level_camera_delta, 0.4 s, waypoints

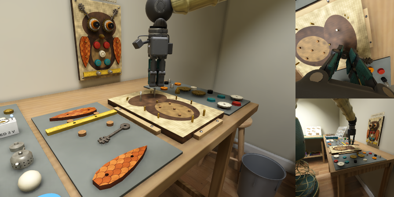R 34 144 594, 1 100 0, -14 0 99, 21. Camera 1008, 1 34 94, 100 -3 0

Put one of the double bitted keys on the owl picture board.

R498504500500502500479
